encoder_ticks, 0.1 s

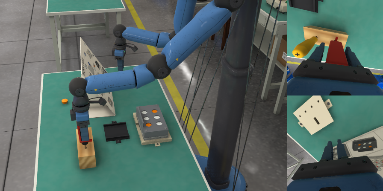R joints 25 0 98 0 -98 -6, 403 -366 112, 0 0 -100, 33 94 0, 18. L joints 2 39 49 0 -89 -2, 647 231 158, -1 -1 -100, 0 100 -1, 66. Torso joints 827. Base. Camera 650 1370 1089, -18 -81 -56, -98 21 1
2334,2047,3163,2051,934,1980,18,2067,2487,2608,2053,1040,2028,66,827,0,0,2048

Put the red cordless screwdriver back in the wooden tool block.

2335,2047,3163,2051,934,1980,58,2067,2482,2647,2053,1005,2029,66,827,0,0,2048
